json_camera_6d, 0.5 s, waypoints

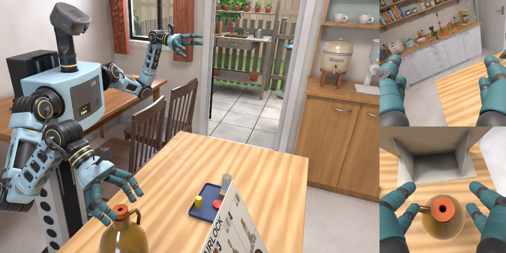R -160 188 682, 65 76 -4, -48 37 -79, 74, tips 19 -45 131, 19 45 131, -19 45 131, -19 -45 131. L 11 -374 1336, 80 34 -50, -60 59 -54, 112, tips 19 66 131, 19 -66 131, -19 -66 131, -19 66 131. Base. Camera 1517, 3 -90 -43
{"right": {"position": [-0.160, 0.188, 0.682], "rotation": [0.586, -0.537, -0.607, -0.485, 0.368, -0.794], "gripper": 0.074, "thumb": [0.019, -0.045, 0.131], "index": [0.019, 0.045, 0.131], "middle": [-0.019, 0.045, 0.131], "ring": [-0.019, -0.045, 0.131]}, "left": {"position": [0.011, -0.374, 1.336], "rotation": [-0.109, -0.729, -0.676, -0.596, 0.592, -0.542], "gripper": 0.112, "thumb": [0.019, 0.066, 0.131], "index": [0.019, -0.066, 0.131], "middle": [-0.019, -0.066, 0.131], "ring": [-0.019, 0.066, 0.131]}, "base": [0.000, 0.000, 0.000]}

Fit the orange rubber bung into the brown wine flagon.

{"right": {"position": [-0.157, 0.177, 0.677], "rotation": [0.588, -0.534, -0.608, -0.484, 0.369, -0.793], "gripper": 0.031, "thumb": [0.019, -0.022, 0.131], "index": [0.019, 0.023, 0.131], "middle": [-0.019, 0.023, 0.131], "ring": [-0.019, -0.024, 0.131]}, "left": {"position": [0.011, -0.374, 1.336], "rotation": [-0.110, -0.729, -0.676, -0.596, 0.592, -0.542], "gripper": 0.112, "thumb": [0.019, 0.066, 0.131], "index": [0.019, -0.066, 0.131], "middle": [-0.019, -0.066, 0.131], "ring": [-0.019, 0.066, 0.131]}, "base": [0.000, 0.000, 0.000]}
